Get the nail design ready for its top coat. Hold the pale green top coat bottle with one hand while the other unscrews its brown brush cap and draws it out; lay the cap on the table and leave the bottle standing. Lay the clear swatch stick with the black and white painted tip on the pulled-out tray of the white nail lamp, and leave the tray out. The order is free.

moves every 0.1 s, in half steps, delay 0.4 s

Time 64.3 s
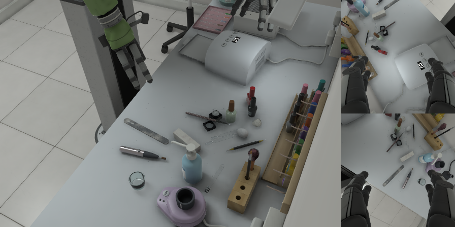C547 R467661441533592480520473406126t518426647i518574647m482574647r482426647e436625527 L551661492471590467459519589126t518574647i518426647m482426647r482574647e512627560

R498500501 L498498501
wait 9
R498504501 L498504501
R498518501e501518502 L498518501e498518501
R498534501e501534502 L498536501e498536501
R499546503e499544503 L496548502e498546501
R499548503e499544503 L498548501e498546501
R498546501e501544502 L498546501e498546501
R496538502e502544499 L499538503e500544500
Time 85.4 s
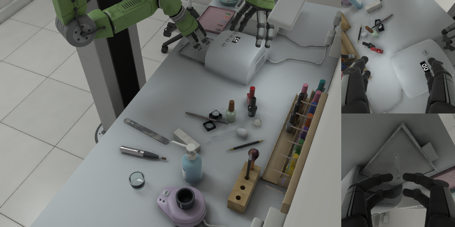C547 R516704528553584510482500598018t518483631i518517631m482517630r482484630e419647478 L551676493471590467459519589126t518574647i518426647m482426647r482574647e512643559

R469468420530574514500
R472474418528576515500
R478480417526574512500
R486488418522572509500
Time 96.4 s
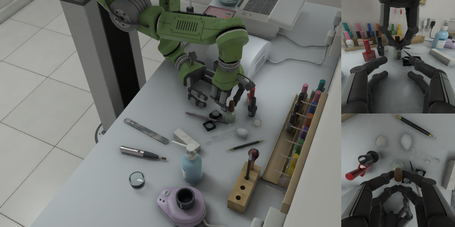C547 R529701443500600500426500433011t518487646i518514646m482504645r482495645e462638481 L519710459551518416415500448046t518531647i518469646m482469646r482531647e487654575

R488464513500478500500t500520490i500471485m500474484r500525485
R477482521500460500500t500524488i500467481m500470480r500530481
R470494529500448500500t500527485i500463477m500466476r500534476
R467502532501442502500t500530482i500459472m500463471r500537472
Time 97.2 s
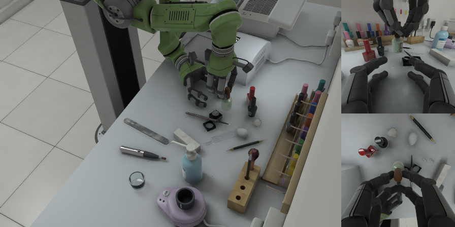C547 R524691448501600499449500414010t518487646i518514646m482505645r482495645e457637484 L519710459551518416415500448046t518531647i518469646m482469646r482531647e487654575

R481510530e478512513 Le500498500
R479512530
R486508525502500499500
R492504515
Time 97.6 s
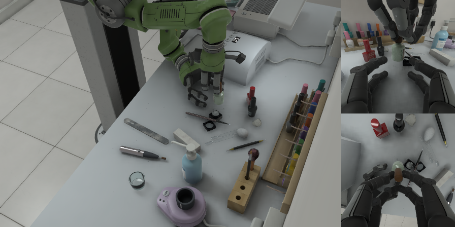C547 R518693454500600500475500403010t518488645i518514646m482504645r482495645e450639488 L519710459551518416415500448046t518531647i518469646m482469646r482531647e487654575

hold
L498498501
hold
Lt500495500i500505500m500505500r500495500
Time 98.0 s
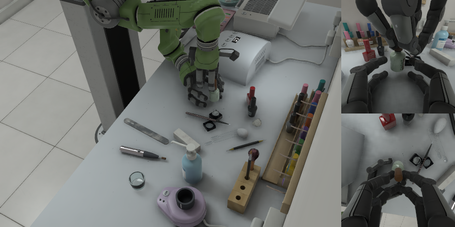C547 R515695459501600500476500403010t519488645i518514646m482504645r482495645e445640491 L519710460551518416415500448046t518531647i518469646m482469646r482531647e487654575

R498498501 Lt500489500i500510500m500510500r500490500
Lt500488500i500512500m500512500r500488500
Lt500489500i500512500m500512500r500488500
Lt500493497i500511496m500510496r500490496
Lt500480490i500531485m500526487r500474487
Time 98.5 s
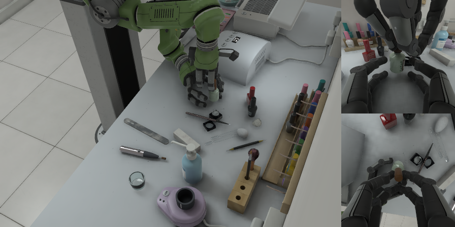C547 R515695459500600500476500403010t519488645i518514646m482504645r482495645e445640491 L519710459551518416415500448045t518530647i518469647m482469647r482530647e487654575

Lt500469482i500545472m500537475r500463475
Lt500467481i500546471m500532478r500468478
Lt500464480i500549469m500529481r500471481
hold
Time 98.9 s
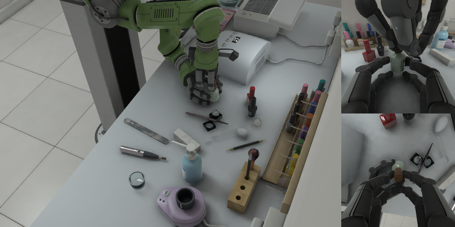C547 R515695459500600500476500403010t519488645i518514646m482504645r482495645e445640491 L519710459551518416415500448028t518521647i518476648m482483646r482516646e487654575

Lt500465481
Lr500471480
hold
hold
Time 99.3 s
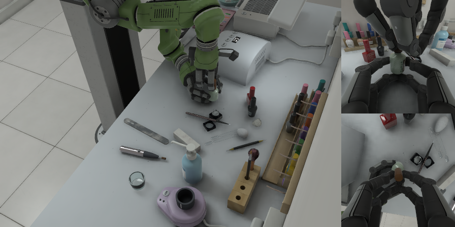C547 R515695459500600501476501403010t519488645i518514646m482504645r482495645e445640491 L519710459551518416415500448025t518519646i518478646m482495639r482505639e487654575

Rt499527485i501460474m500465474r500535474
Rt500511495i500483493m500485492r500515492
Rt500499500i500500501m500500501r500500501
Ri500501500m500501500r500499500
Rt500499500i500501500m500501500r500499500
Rt500499499i500502499m500501499r500499499
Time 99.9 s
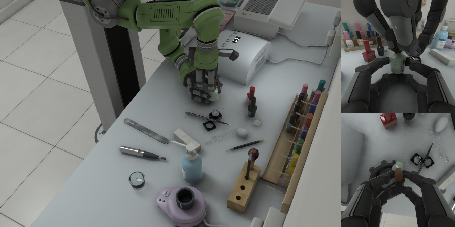C547 R515695459500600501476501403010t519488645i518514646m482504645r482495645e445640491 L519710459551518416415500448025t518519646i518478646m482495640r482504640e487654575

Rt500497499i500503499m500503499r500497499
Ri500503499
Rt500498500i500501500m500502500
Rt500499501i500499501m500506501r500494501
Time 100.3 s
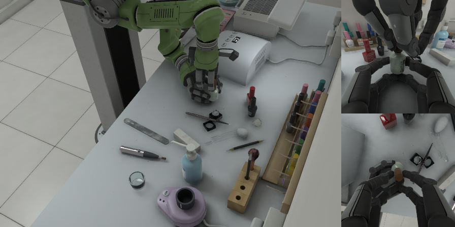C547 R515695459501600500476500403015t519485646i518516647m482507646r482493646e445640491 L519710459551518416415500448025t518519646i518478646m482495640r482504640e487654575

Rt500500501m500507501r500493501
R501500502i500499500m500507501
Rr500496501
R501498502
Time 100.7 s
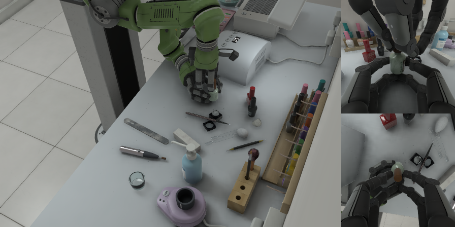C547 R515695459500600500476500403020t519482645i518519646m482509645r482490645e445640491 L519710459551518416415500448025t518519646i518478646m482495640r482504640e487654575

Rt500501500i500498500m500498500r500501500
Rt500504500i500496500m500496500r500504500
Ri500496500m500496500
Rt500504500i500495500m500496500r500504500
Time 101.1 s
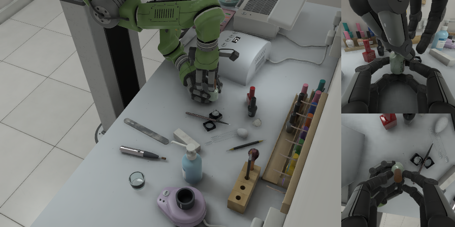C547 R515695459500600500476500403019t519482646i518517646m482516646r482484646e445641491 L519710459551518416415500448025t518519646i518478646m482495640r482504640e487654575

Rt500499500i500501500m500496500r500504500
R498500501i500500499m500496500r500504500
Rm500496500r500504500
Rm500496500r500504500
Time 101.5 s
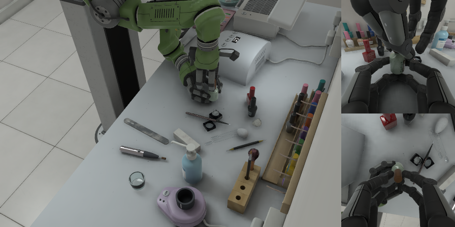C547 R516695459500600500476500403016t519484646i518516647m482515646r482485646e445640491 L519710459551518416415500448025t518519646i518478646m482495640r482504640e487654575

Rm500495500r500504500
Rr500504500
Rt500506498i500492498m500493497r500507497
Rt500519491i500473487m500475484r500525484
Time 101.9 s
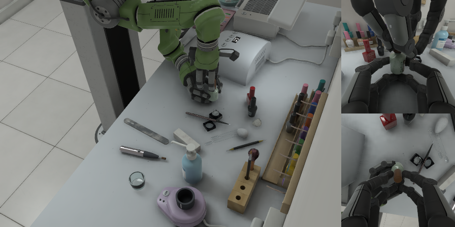C547 R516695459501600500476500403016t519483646i518516646m482510646r482490646e445640491 L519710459551518416415500448025t518519646i518478646m482495640r482504640e487654575

Rt500530483i500460474m500461470r500539470
Ri500461473m500462470
Rt500529483i500460473m500462470r500538471
Ri500460472m500461469r500538470
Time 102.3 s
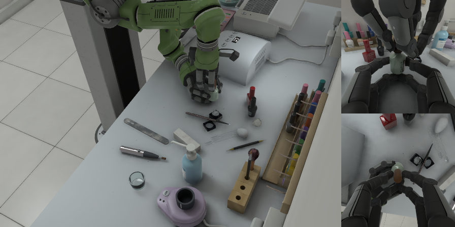C547 R516695459500600500476500403015t519484646i518515646m482506647r482493647e445640491 L519710459551518416415500448025t518519646i518478646m482495640r482504640e487654575

Rt499530482i500459471r500539469
Ri500458471m500460468r500540468
Ri500458470m500460467
R498498501500498500500t500531481i500457468m500459465r500541466
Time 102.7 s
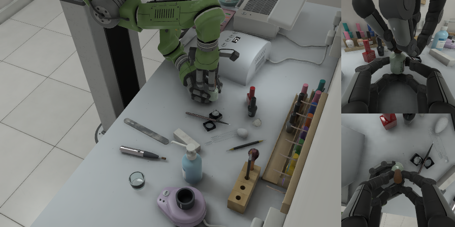C547 R516695459500600500476500403010t519487645i518513645m482504645r482495645e445641491 L519710459551518416415500448025t518519646i518478646m482495640r482504640e487654575

R499498498498486501500i500456468m500458465
R499498498498472501500
R498498496500466500500
R498498496500464500500
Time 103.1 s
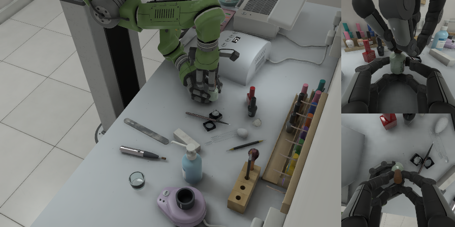C547 R516695459500600500476500403010t518487645i518513645m482504645r482495645e445641491 L519710459551518416415500448025t518519646i518478646m482495640r482504640e487654575

R498498496500464500500
R500498496500462500500
R500498496499462498500
R501498497499464498500
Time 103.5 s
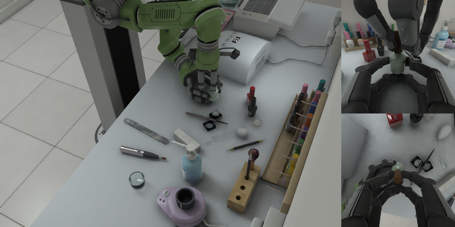C547 R516695458500600500491500400010t519487645i518513645m482504645r482495645e446641490 L519710459552518416415500448025t518519646i518478646m482495640r482504640e487654574

R501498497500464500500
R503496496500462500500
R500498496500462500500
R501498497500464500500 Li500546472m500529480
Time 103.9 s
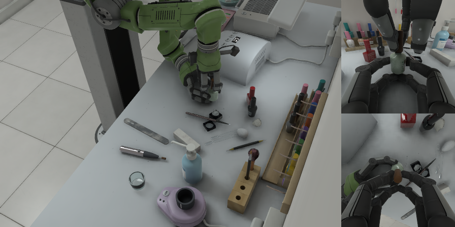C547 R515695457500600500517500402010t520487645i518513645m482504645r482495645e446641490 L519710459552518416415500447025t519520646i518479645m482495640r482504640e487654574

R502498499500476500500
hold
hold
R500498500499486498500i501458469
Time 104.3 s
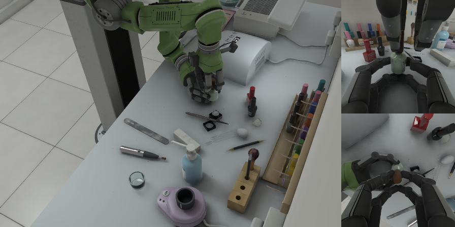C547 R516695456500600500542500409009t521487645i518512645m482504645r482495645e447642489 L519710459552518416415500447025t519521647i518480644m482495640r482504640e487654574

R500498500501474497500i501458469 Lt500462479i500545474
R502496499501468497500i502458469
R502498499500466500500t497532480i502457468
R504498498500466500500i502457468
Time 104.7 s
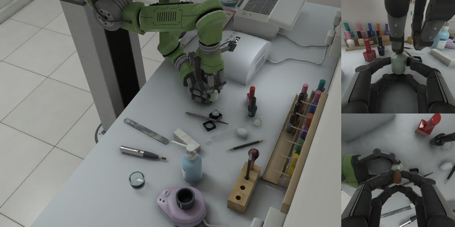C547 R516695456499600500551501414009t521487645i518512645m482504645r482495645e448642489 L519710459552518416415500447025t519521647i518480644m482495640r482504640e487654574

R504498498500468500500i502457468
R501498497500470500500i502457468 Lt499463478i500546472
R501498497500470500500t499529483i502460472m500461469r500539469
R500498500500480500500t499524487i503466479m500467476r500533477
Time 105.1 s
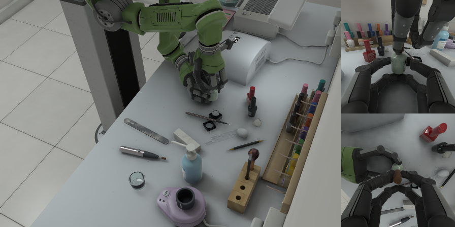C547 R517695455500600501567500425009t521487645i518512645m482504645r482495645e448643489 L519710459552518416415500447025t519521647i518480644m482495640r482504640e487654574

Rt500518492i503474486m500474484r500525485
Rt500514494i503479490m500479488r500520489
Ri503479490
R498498501499496498500i503479489m500479488
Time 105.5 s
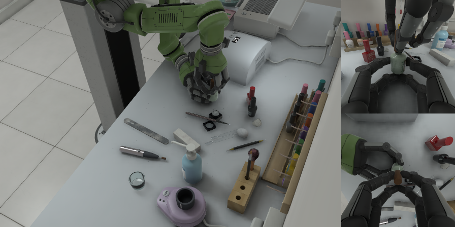C547 R517695455500600501580501440009t518487645i518512645m482504645r482495645e449643488 L519710459551518416415500448025t519520646i518479645m482495640r482504640e487654574

R502498499499474498500i503479489
R505498497500448500500i503479489
R508498498500428500500i503479489
R511498499500420500500i503479489e513512494 Le500498500
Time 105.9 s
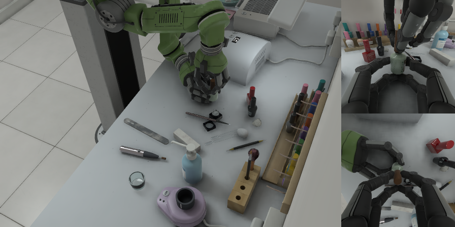C547 R518695455500600501584501445011t518486646i518512645m482505645r482495645e449643488 L519710459551518416415501448025t518520646i518479645m482495640r482504640e487654575

R512498501500414500500t500517492i502476488m500477486r500523486
R512498501499412498500t500521490i502472484m500472482r500528482
R509498504499410498500t500524487i502468480m500468478r500532478
R510496506500410500500t499527485i502464476m500465474r500536474
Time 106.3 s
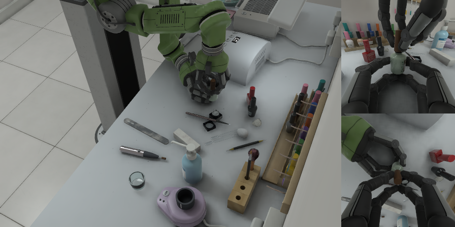C547 R519695454500600501597500475011t518486646i518513645m482505645r482495645e451644488 L519710459551518416415501448025t518520646i518479645m482495640r482504640e487654575

R509498509500410500500t499529482i502460472m500461469r500539469
R509498509500412500500t500528484i502461474m500462471r500538471
R507498510499410498500t500529483i502461473m500461469r500538470
R506498513499410498500t500532480i502457468m500458464r500541465
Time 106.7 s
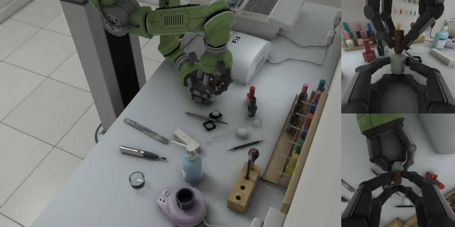C547 R521695454500600501593500536010t519487646i518512645m482504645r482495645e453646487 L519710459551518416415500448025t518520646i518479645m482495640r482504640e487653574

R505496513500410500500t500527485i502463476m500464473r500536473
R503496514498410501500t500521489i502470483m500471480r500529481
R500498513499410498500t500522488i502468481m500469478r500531479
R498498514499410498500t499526486i502464478m500465474r500535475
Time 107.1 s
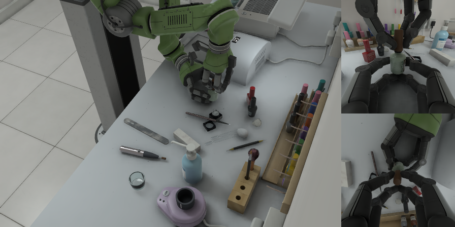C547 R523695456499600501552500585009t519487645i518512645m482504645r482495645e454646486 L519710459551518416415500448025t518519646i518478645m482495640r482504640e487653574

R496498513500412500500t499529483i502461473m500461469r500539470 Li500549470
R493498513500410500500t499532480i502457468m500458464r500542465
R493498513500410500500i502457468
R490498512500410500500i502457469
